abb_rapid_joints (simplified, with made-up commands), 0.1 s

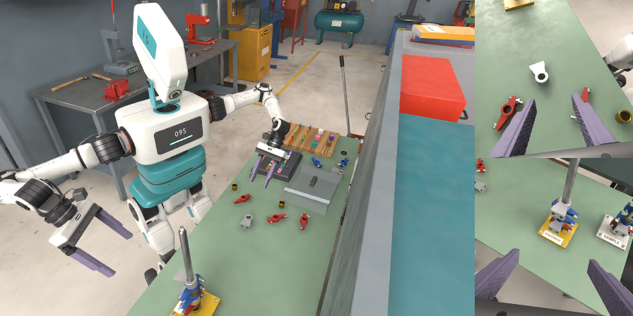R joints 122 102 -99 120 -70 79 -24, 389 -371 255, 42 41 -81, 70 -72 0, 110. L joints 107 95 -117 128 -65 58 -56, 334 243 127, 12 -62 -78, -98 -20 0, 57. Torso joints 311. Base. Camera 967 -444 917, -61 54 -58, 67 75 0
T_ROB_R: MoveAbsJ [121.7,102.2,-99.1,119.5,-69.8,79.3,-23.6], v10, fine, tool0;
T_ROB_R: g_MoveTo 110.2;
T_ROB_L: MoveAbsJ [107.5,95.0,-116.8,128.0,-65.3,58.1,-55.7], v10, fine, tool0;
T_ROB_L: g_MoveTo 57.1;
Set_torso [311.2];
Set_base [0.0,0.0,0.0];

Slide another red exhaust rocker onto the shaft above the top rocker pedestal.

T_ROB_L: MoveAbsJ [102.7,94.8,-121.1,125.8,-60.3,57.5,-74.2], v300, fine, tool0;
